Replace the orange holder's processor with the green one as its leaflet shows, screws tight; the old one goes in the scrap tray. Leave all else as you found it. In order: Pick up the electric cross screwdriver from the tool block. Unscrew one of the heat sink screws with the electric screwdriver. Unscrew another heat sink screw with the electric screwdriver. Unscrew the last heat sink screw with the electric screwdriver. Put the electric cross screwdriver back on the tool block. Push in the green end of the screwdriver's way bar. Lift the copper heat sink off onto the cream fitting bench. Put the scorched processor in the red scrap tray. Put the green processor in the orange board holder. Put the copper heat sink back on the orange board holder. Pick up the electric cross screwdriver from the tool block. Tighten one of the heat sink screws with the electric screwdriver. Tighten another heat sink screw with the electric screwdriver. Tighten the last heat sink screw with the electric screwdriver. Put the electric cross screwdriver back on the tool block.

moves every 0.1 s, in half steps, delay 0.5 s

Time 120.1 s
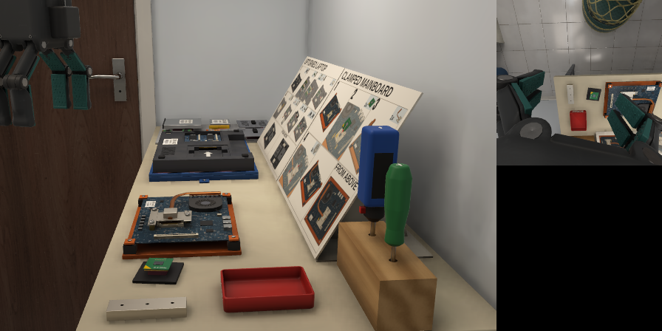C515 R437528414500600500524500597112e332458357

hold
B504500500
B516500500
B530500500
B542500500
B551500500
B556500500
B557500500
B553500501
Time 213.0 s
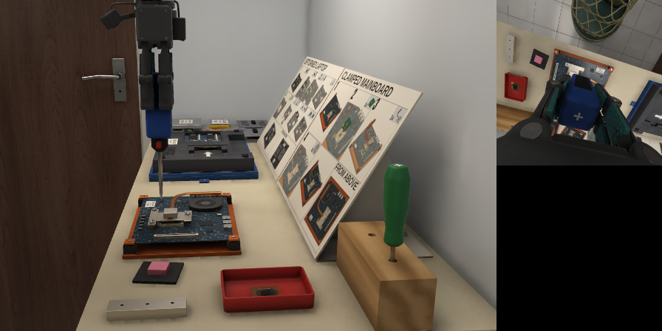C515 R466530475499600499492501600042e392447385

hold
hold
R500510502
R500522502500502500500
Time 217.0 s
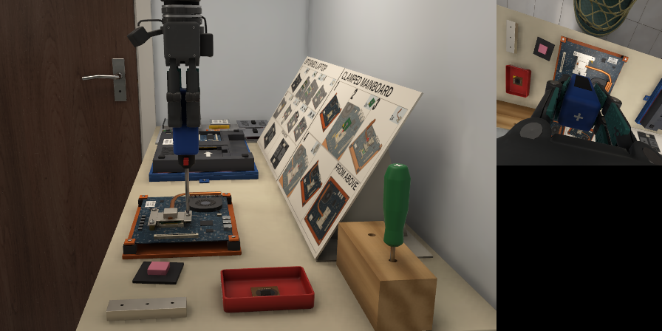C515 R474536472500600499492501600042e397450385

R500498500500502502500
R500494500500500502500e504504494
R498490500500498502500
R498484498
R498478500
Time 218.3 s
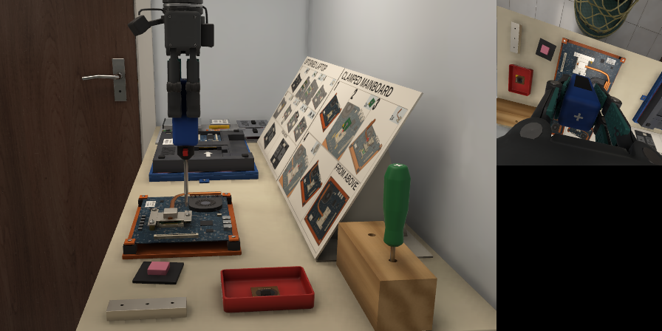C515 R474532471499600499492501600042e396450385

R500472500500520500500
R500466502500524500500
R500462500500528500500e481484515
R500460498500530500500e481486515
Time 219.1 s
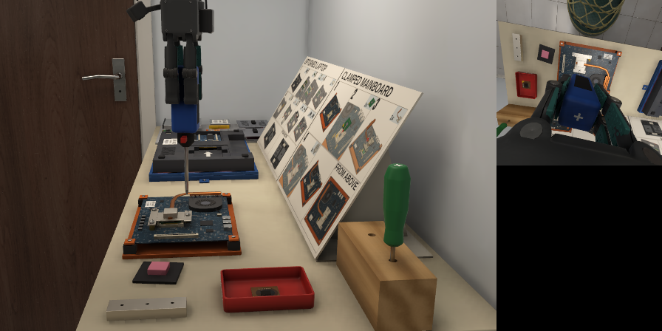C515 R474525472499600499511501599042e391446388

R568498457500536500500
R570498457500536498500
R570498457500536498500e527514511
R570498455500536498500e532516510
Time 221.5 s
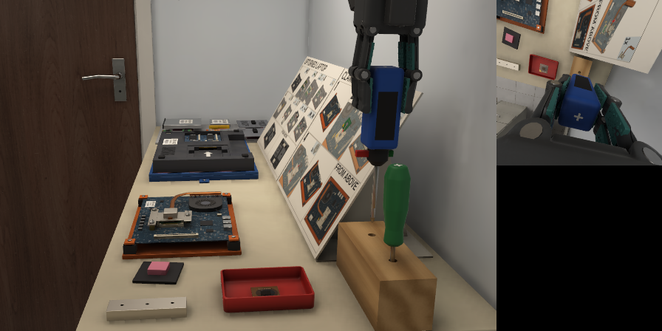C515 R545525428498600500600502507042e427471406

R498518500
R500516500
R500516500
R498516502
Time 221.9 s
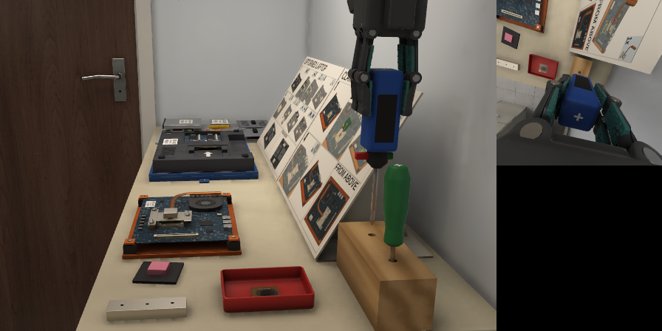C515 R545526429499600500600501507042e427471405

R498518502
R498520502
R500530500e503506488
R500540500e505508486
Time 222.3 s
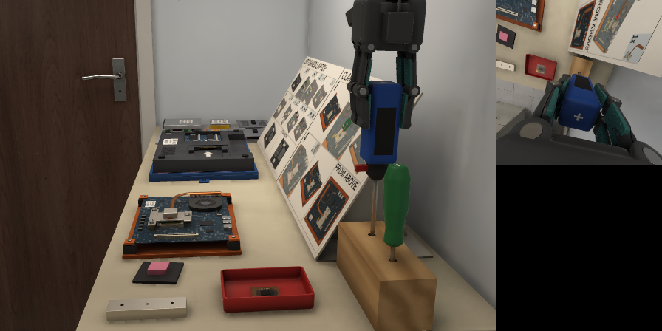C515 R545530429499600500600501507042e427471405

R500540500e504506490
R498530502
R498518502
R498512502
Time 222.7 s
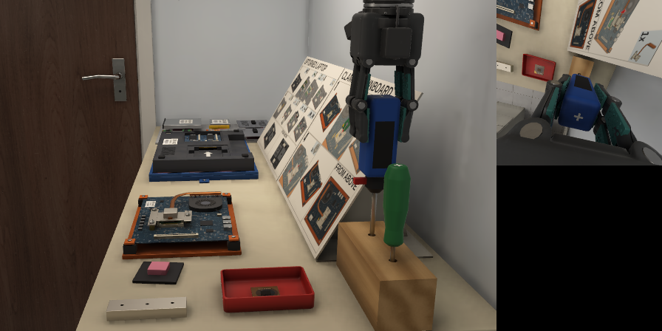C515 R544535429499600500600501507042e427471404

R500506500
hold
hold
hold
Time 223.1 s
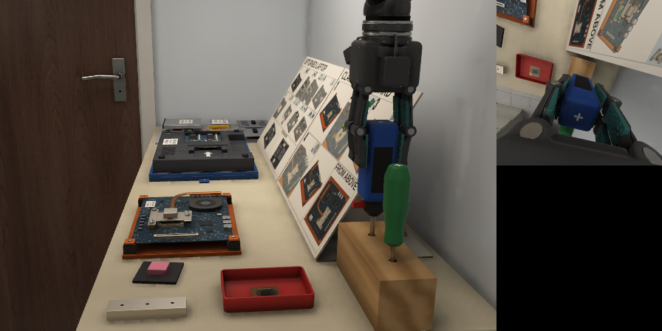C515 R544543429499600500600501507042e428472403

R498498502500500500522
hold
hold
hold
hold
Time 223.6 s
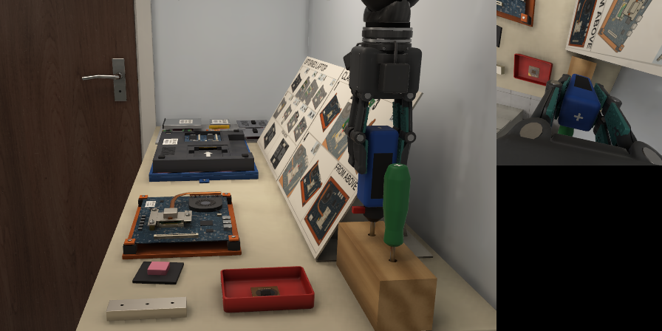C515 R544544429499600500600501507042e428472402

R500500500
hold
hold
R500486500
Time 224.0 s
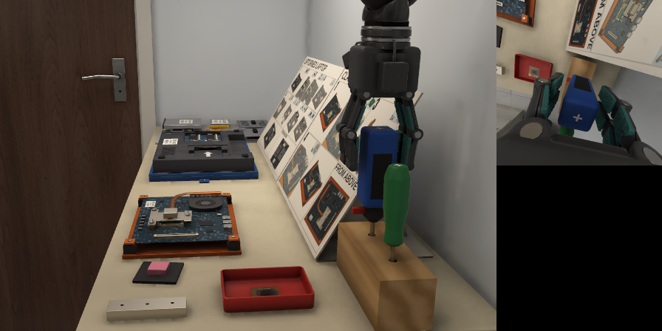C515 R544544429499600500600501507064e428472402

R500468500
R498444502
R498428502
R492420500
R484422499e484484499
R462432498
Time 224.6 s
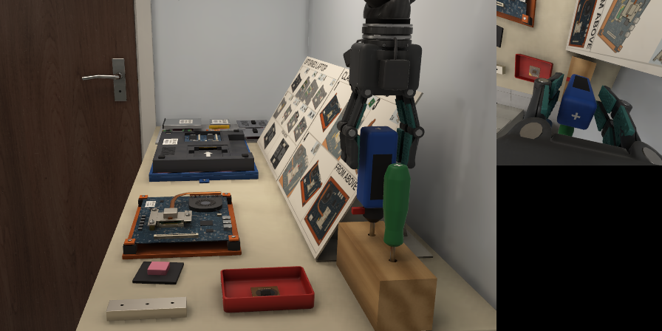C515 R544541429499600500600501507064e428472403

R444446495
R446462497
R464476498
R486492499
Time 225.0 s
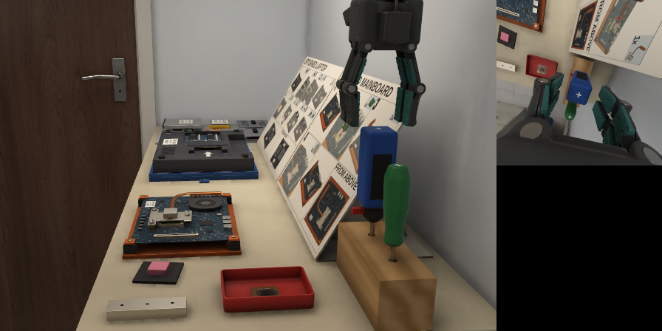C515 R543524429499600500600501507064e425469404

hold
hold
hold
hold
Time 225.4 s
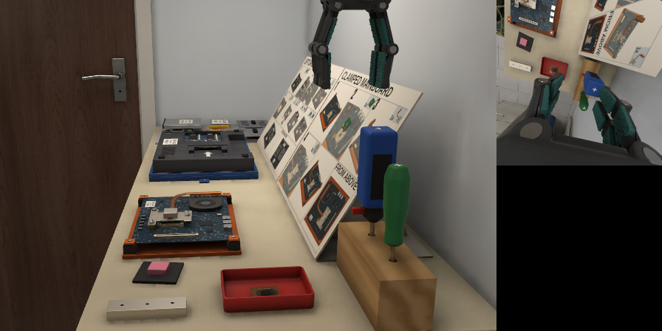C515 R532516428500600500600500507064e415460401

hold
hold
hold
hold
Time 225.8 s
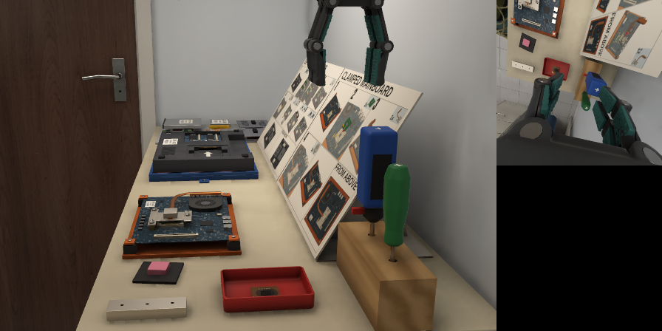C515 R532515428499600500600501507064e415459401

hold
hold
hold
hold
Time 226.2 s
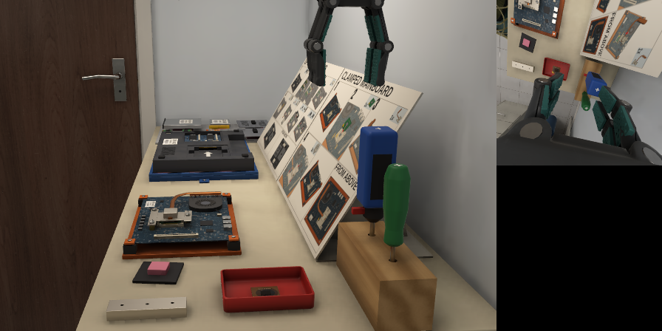C515 R532515428499600500600501507064e415459401

done
